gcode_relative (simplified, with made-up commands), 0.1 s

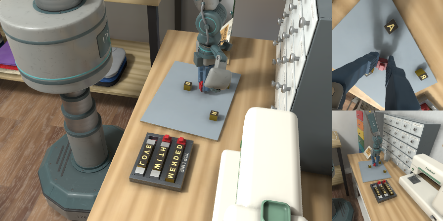R 524 -146 802, 1 0 -100, 37 -93 1, 23. Camera 489 -1059 1581, -8 71 -70, 100 9 -2

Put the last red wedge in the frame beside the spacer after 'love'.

G91 G1 X-2.2 Y-2.8 Z10.2 A0.0 B0.0 C0.7 S0.0
